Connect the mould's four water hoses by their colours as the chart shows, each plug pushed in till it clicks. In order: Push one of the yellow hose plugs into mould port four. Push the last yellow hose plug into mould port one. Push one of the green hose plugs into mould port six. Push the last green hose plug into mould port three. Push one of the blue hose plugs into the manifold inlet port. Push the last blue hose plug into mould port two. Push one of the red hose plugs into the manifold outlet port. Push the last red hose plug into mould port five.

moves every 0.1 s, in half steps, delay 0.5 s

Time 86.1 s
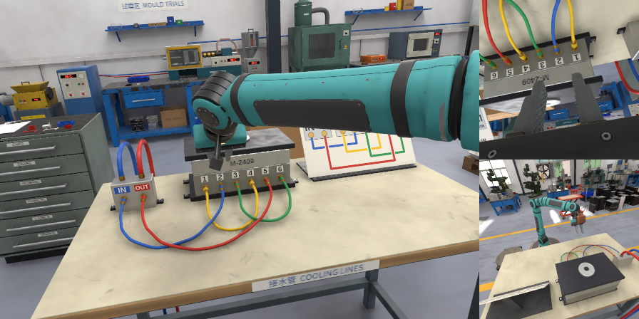C521 R482570434488574566402500483030

hold
hold
hold
hold
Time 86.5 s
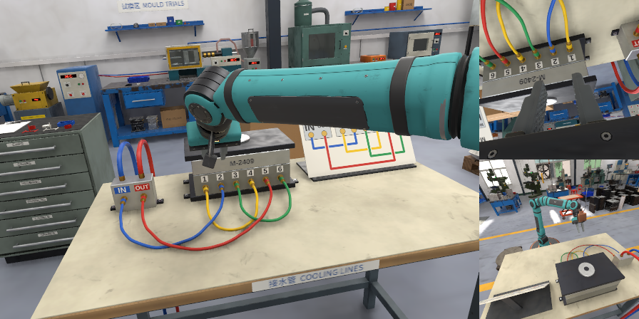C521 R481568432488574566402500482030

hold
hold
hold
hold
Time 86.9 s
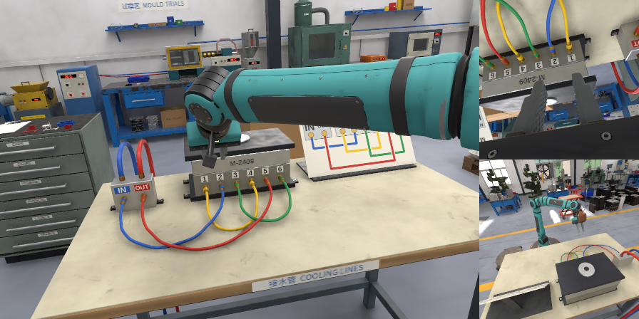C521 R481568432488574566402500482030

hold
hold
hold
hold
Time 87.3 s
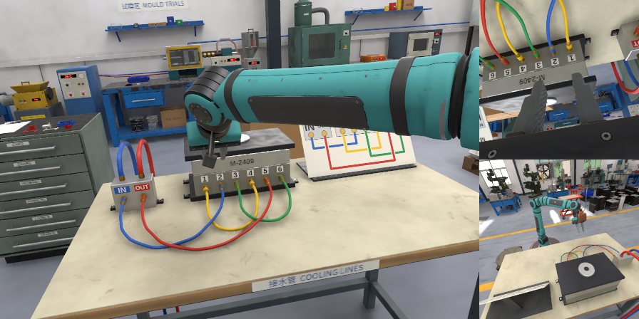C521 R481568432488574566402500482030

done
